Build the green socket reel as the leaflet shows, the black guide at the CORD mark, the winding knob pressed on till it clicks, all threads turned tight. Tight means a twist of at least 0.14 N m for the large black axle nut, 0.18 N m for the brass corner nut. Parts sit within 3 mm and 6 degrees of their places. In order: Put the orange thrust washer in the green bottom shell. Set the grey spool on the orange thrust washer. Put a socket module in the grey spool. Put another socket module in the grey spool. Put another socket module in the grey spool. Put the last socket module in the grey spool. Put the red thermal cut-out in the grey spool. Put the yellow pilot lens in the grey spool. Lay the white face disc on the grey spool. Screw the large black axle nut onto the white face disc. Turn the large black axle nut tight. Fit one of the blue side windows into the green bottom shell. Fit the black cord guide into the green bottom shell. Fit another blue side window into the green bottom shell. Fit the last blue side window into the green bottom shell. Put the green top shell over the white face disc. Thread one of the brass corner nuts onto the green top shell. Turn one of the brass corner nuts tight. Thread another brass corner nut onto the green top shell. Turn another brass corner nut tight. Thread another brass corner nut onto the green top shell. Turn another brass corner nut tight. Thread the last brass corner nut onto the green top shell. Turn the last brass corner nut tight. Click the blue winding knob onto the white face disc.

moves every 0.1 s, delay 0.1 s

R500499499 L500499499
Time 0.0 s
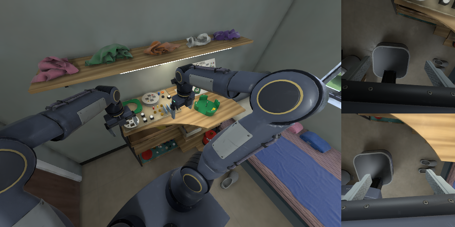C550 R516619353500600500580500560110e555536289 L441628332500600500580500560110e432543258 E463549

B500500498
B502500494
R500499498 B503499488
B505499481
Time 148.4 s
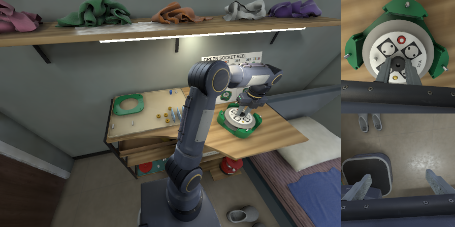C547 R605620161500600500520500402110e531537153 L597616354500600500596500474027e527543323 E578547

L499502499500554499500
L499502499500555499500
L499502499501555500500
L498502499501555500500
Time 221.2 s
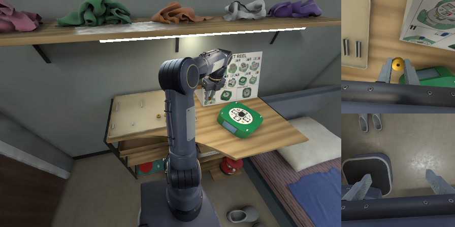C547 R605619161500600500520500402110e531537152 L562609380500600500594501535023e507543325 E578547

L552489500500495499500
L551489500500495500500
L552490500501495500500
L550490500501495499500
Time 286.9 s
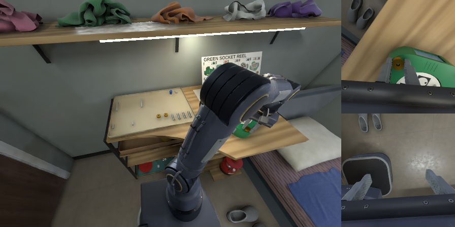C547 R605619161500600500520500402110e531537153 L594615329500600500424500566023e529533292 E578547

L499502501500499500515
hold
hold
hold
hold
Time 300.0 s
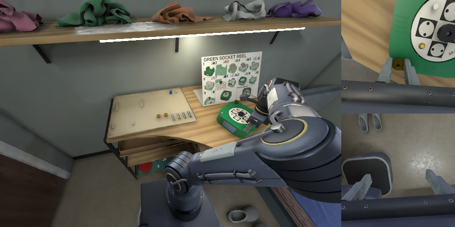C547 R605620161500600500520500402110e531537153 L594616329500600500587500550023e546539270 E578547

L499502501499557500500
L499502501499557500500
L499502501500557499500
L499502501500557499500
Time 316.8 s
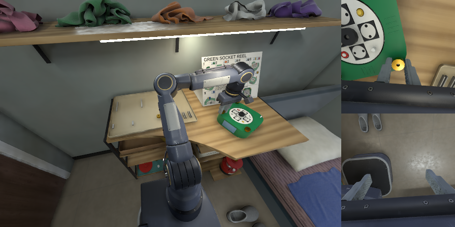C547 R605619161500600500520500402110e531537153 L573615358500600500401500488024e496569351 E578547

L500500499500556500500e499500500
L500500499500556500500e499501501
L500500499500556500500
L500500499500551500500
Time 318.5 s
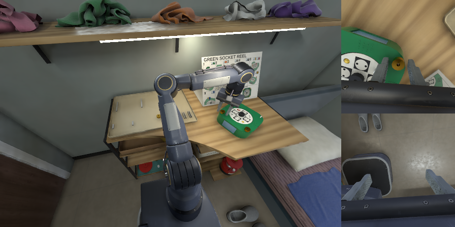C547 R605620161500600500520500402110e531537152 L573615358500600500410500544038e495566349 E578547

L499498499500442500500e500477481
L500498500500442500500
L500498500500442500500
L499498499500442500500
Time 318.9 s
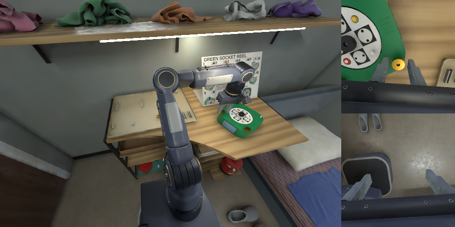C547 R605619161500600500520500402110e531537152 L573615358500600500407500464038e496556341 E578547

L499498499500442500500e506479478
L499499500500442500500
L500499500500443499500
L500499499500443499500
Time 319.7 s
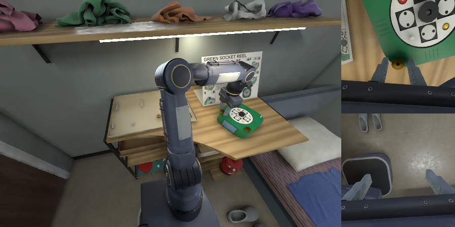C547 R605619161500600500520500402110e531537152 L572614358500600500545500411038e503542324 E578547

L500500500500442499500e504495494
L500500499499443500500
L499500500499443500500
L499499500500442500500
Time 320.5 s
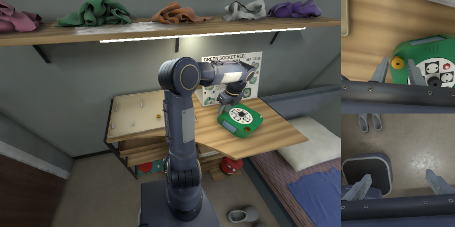C547 R605620161500600500520500402110e531537153 L572615358500600500585500553038e506540320 E578547

L499499499500466500500
L499500500500486500500
L499500500
L500499500500500500462
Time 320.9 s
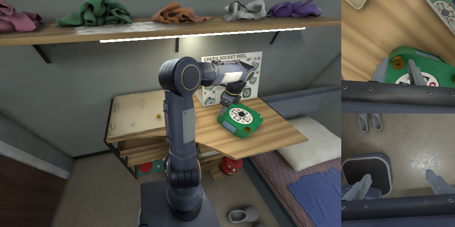C547 R605619161500600500520500402110e531537153 L572615358500600500564500577038e506540319 E578547

hold
hold
hold
hold
hold
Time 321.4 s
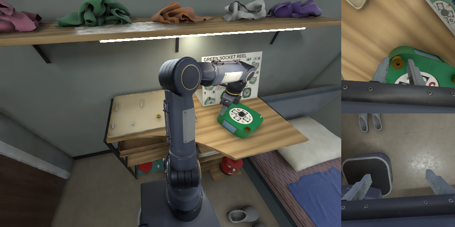C547 R605619161500600500520500402110e531537153 L573614358500600500565500576029e506540319 E578547

hold
hold
L499500500500504500500
L499500500500523500500
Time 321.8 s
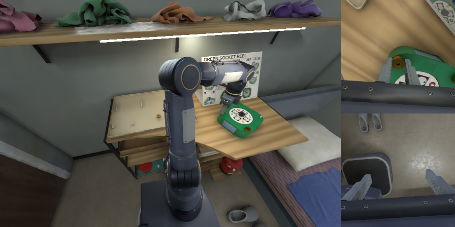C547 R605619161500600500520500402110e531537153 L573614358500600500566500575024e506540319 E578547

L499501500500543500500
L499501500500553500500e497502503
L499501500500556500500
L499502500500556500500
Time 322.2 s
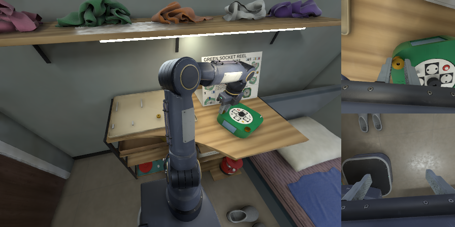C547 R605619161500600500520500402110e531537153 L573614358500600500599500516024e506540320 E578547

L500502500500555500500e496503505
L500502500500555500500
L500502500500556500500e495504507
L499502499500556500500
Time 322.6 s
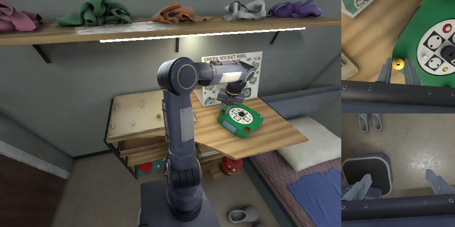C547 R605619161500600500520500402110e531537153 L573614358500600500586500449023e505541322 E578547

L499502499500555500500e494506509
L500502499500555500500
L500502499500555500500e492510514
L500502499500556500500
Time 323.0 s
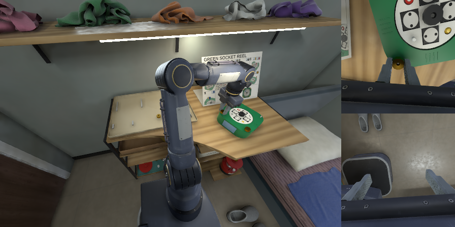C547 R605619161500600500520500402110e531537153 L573614358500600500514500401023e502544326 E578547

L500502499500556500500e490514519
L500502499500556500500
L500502499500556500500
L500502499500556500500e491521524
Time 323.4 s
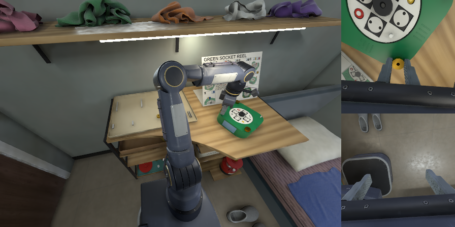C547 R605619161500600500520500402110e531537153 L573615358500600500439500421023e499550334 E578547

L500502499500556500500
L500502499500556500500
L500502499500556500500
L500502499500555500500e497526522
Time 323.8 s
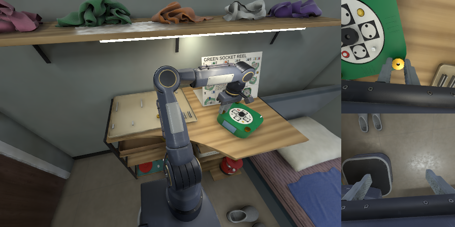C547 R605620161500600500520500402110e531537153 L573615358500600500401500489023e496559343 E578547

L500502499500556500500
L500502499500557500500
L500502499500555500500
L500502499500555500500
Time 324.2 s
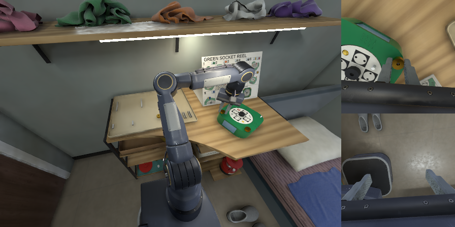C547 R605619161500600500520500402110e531537152 L573614358500600500424500564023e496568351 E578547

L500502499500551500500e503524516
L500502499500534500500
L500502499500513500500
L500502499500503500500
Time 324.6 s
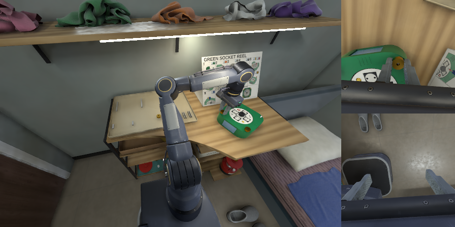C547 R605619161500600500520500402110e531537152 L573615358500600500463500593023e497575355 E578547

hold
hold
L499502499500499500515
hold
hold
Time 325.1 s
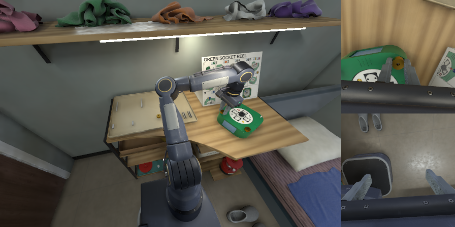C547 R605619161500600500520500402110e531537153 L572615358500600500463500593028e497575355 E578547

hold
L500499500
hold
L500499501500497500500
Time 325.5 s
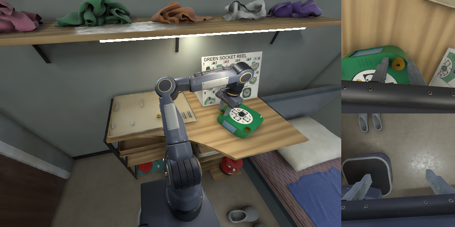C547 R605619161500600500520500402110e531537152 L573615358500600500463500593038e497575355 E578547

L499499500500479500500
L499498500500458500500
L499498499500448500500
L500498500500446499500
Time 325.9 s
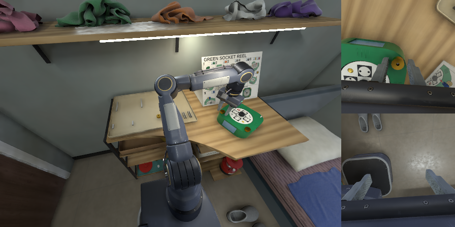C547 R605619161500600500520500402110e531537152 L573615358500600500424500565038e496569351 E578547

L500498500500445499500e499479485
L499499499500445500500
L499499499500446500500
L499499499500445500500
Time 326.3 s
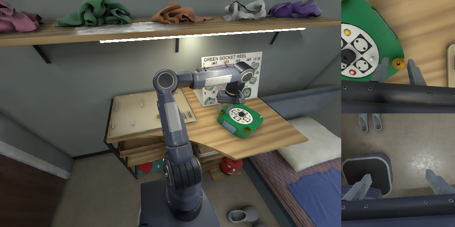C547 R605620161500600500520500402110e531537152 L573615358500600500400500492038e496560344 E578547

L499499500500446500500
L500499500500445500500e505481480
L500499500500446499500
L499499499500445499500
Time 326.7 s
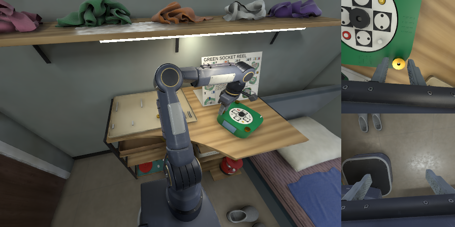C547 R605619161500600500520500402110e531537152 L573615358500600500435500424038e498551335 E578547

L499499499500445500500
L499500499500446500500e509487484
L500499500500446499500
L499499500499446499500
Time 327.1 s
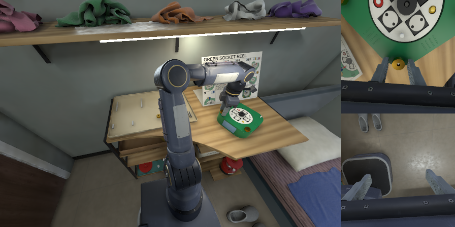C547 R605619161500600500520500402110e531537152 L573615358500600500509500400038e501544327 E578547

L499499500499447500500
L500500500500446500500
L500499500500445500500e504496493
L499499499500446500500
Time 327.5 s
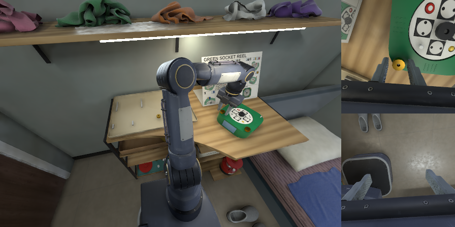C547 R605619161500600500520500402110e531537153 L573615358500600500576500435038e504541323 E578547

L499499499500446500500
L499499499500446500500
L499500500500445499500
L499500500500445499500e501499499
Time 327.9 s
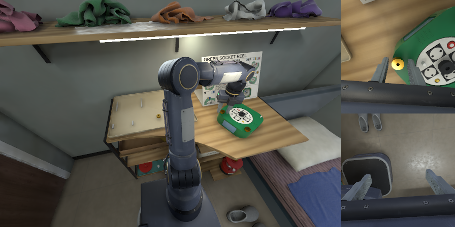C547 R605619161500600500520500402110e531537153 L572615358500600500600500507038e506540320 E578547

L500499500500445500500
L499499500499446500500
L500499499500446499500
L499499499500449500500
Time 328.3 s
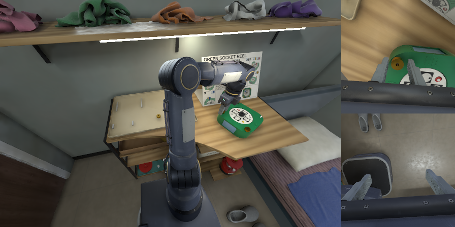C547 R605619161500600500520500402110e531537152 L573615358500600500565500576038e506540319 E578547

L499500500500468500500
L499500500500487500500
hold
L500499499500500500462
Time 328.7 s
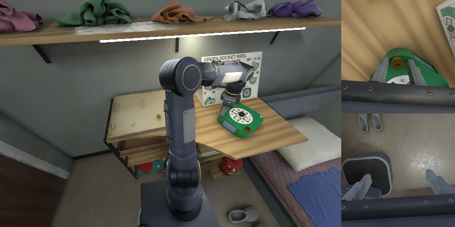C547 R605620161500600500520500402110e531537153 L572615358500600500541500591038e507539319 E578547

L500499500
hold
hold
hold
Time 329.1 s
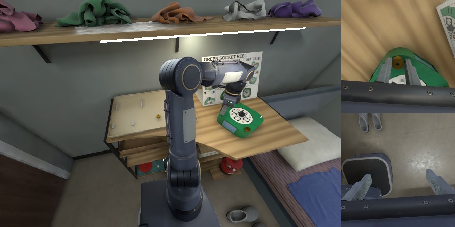C547 R605620161500600500520500402110e531537153 L573615358500600500541500591023e507540319 E578547

hold
L499500500500504500500
L499500500500522500500
L499501500500541500500
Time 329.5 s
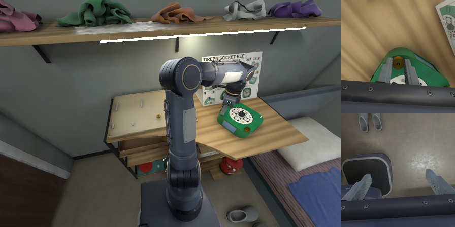C547 R605620161500600500520500402110e531537153 L573615358500600500551500586023e507540319 E578547

L499501500501553500500e497502503
L499501500500555500500
L499502500500555500500
L499502500500555500500
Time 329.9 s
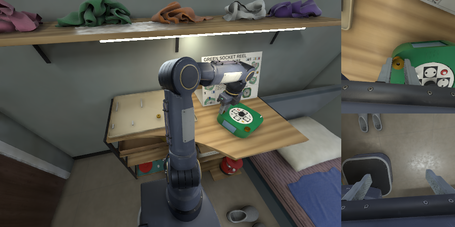C547 R605619161500600500520500402110e531537153 L573615358500600500597500526023e506540321 E578547

L499502500500554500500e497503505
L500502500500554500500
L500502500500554500500
L500502500500555500500e496504507
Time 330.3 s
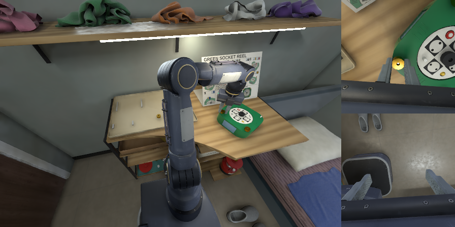C547 R605619161500600500520500402110e531537153 L573615358500600500587500451023e505541322 E578547

L500502500500555500500
L500502500500555500500e493507510
L500502500500554500500
L500502500500554500500e492510514
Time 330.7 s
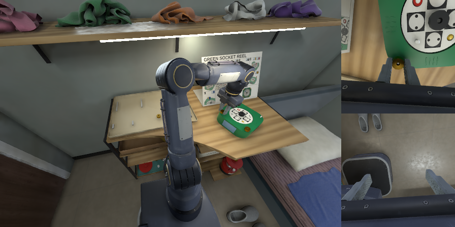C547 R605619161500600500520500402110e531537153 L573615358500600500527500404023e503543326 E578547

L500502500500555500500
L500502500500554500500e490514519
L500502500500555500500
L500502499500556500500e490519523
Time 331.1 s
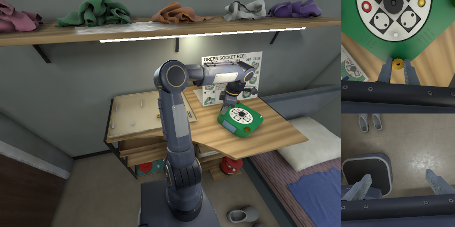C547 R605619161500600500520500402110e531537153 L573615358500600500452500412023e499549333 E578547

L500502499500556500500
L500502499500555500500
L500502499500555500500e494524523
L500502499500554500500
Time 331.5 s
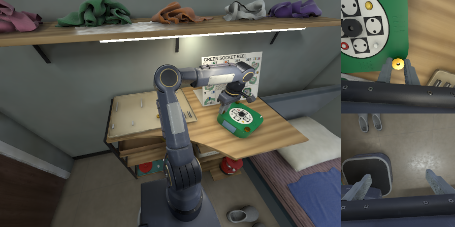C547 R605620161500600500520500402110e531537153 L573615358500600500404500473023e496557341 E578547

L500502499500555500500
L500502499500554500500
L500502499500556500500
L499502499500555500500e501526519
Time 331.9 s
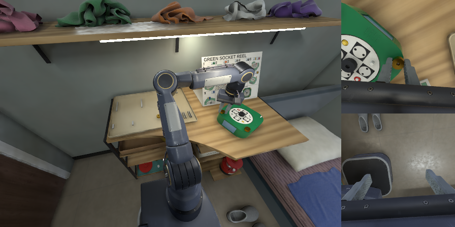C547 R605619161500600500520500402110e531537153 L573615358500600501413500549023e496566349 E578547

L499502499500555500500
L499502499500551500500
L499502499500534500500
hold
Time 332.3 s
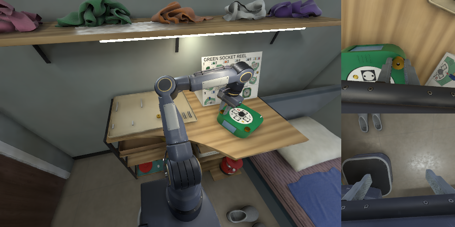C547 R605619161500600500520500402110e531537152 L573615358501600500462500592023e496574354 E578547

hold
hold
L499502499500500500515
hold
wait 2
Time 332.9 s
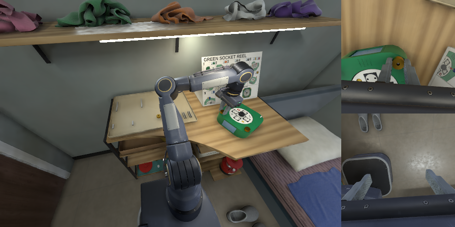C547 R605620161500600500520500402110e531537153 L573615358501600500464500593033e496575355 E578547

hold
hold
L500499500500488500500
L500498500500468500500
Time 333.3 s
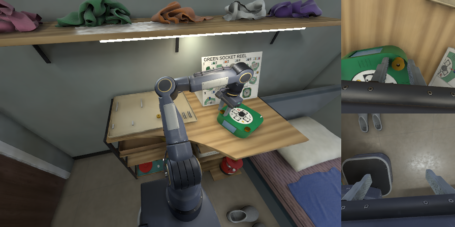C547 R605619161500600500520500402110e531537152 L573616358501600500458500591038e496574354 E578547

L499498499500452500500e498482488
L499498499500446500500
L499498499499445500500
L499498500500446500500
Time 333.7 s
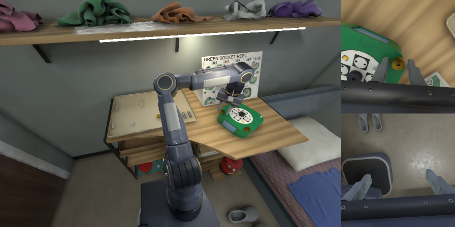C547 R605619161500600500520500402110e531537152 L573615358500600500408500540038e496565348 E578547

L499499500500446500500
L500499499500446500500e502479482
L500499499500446499500
L499499500500446499500
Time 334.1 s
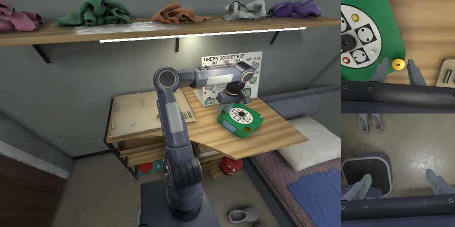C547 R605619161500600500520500402110e531537152 L573615358500600500407500464038e496556340 E578547

L499499500500446500500
L499499500500446500500e508482481
L500499499500446500500
L499500499500445500500
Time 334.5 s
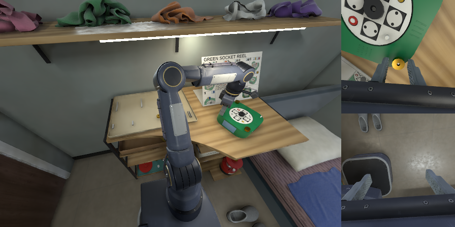C547 R605619161500600500520500402110e531537152 L573615358500600500460500409038e499548332 E578547

L499499499500446499500
L499499499500445499500e507489485
L499499500500446500500
L500500500499446500500
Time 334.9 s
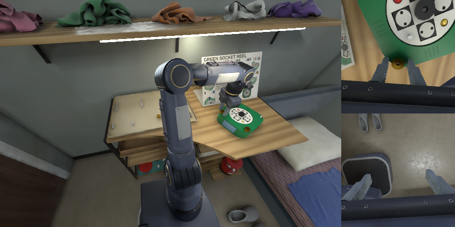C547 R605620161500600500520500402110e531537153 L572615358500600500535500406038e503543325 E578547

L500499500500445499500
L499499500500445499500
L499499499500446500500
L500500499499445500500e502500499
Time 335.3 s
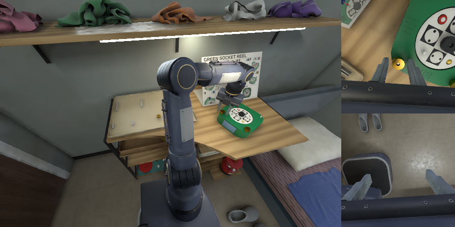C547 R605620161500600500520500402110e531537153 L573615358500600500591500459038e505541321 E578547

L500500500500445500500
L499500500500446500500
L499499500500446499500
L499499500500446499500
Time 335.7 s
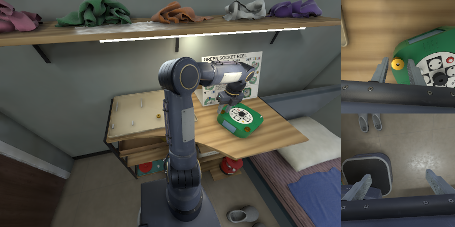C547 R605619161500600500520500402110e531537153 L573615358500600500593500535038e506540320 E578547

L499499499500446500500
L499499499500446500500
L499499500500457500500e499500501
L499499500500478500500
